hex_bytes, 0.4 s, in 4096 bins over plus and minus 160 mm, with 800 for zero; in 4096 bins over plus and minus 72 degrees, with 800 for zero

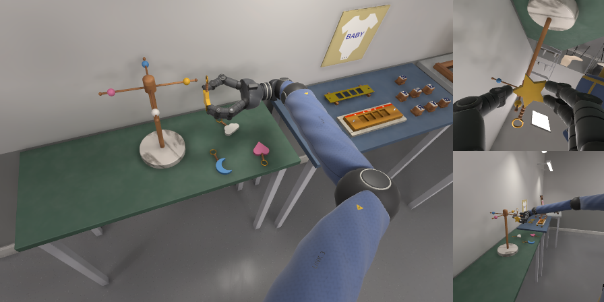R -11 625 674, -97 -1 -26, 24 29 -92, 60, tips 0 -42 176, 15 40 178, -15 41 178. Base. Camera 862, 5 80 59, 100 -6 0

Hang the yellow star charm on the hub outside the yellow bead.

80C7E37FD800800800B42800800800800800800800800800800800800
